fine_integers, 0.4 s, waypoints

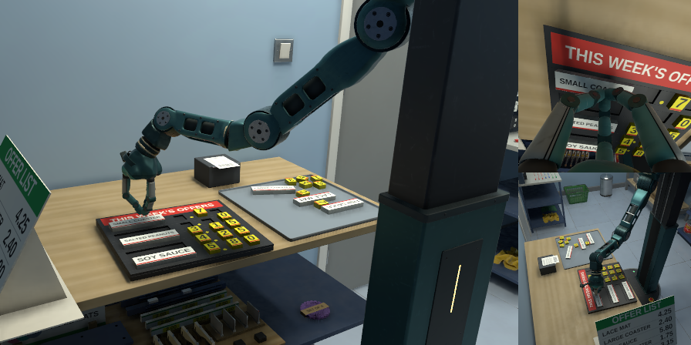R 525 340 841, -1 0 -100, -35 -94 0, 0, tips 0 -7 152, 6 4 152, -6 3 153. Base. Camera -674 781 1377, 79 -52 -32, -54 -84 5
52508,33956,84142,30888,-5591,-112,0,0,-712,15225,615,355,15231,-582,336,15273,0,0,0

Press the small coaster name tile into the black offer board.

52374,35736,83356,30888,-6002,6,0,0,-432,15054,142,92,14959,-119,58,15008,-3,0,5
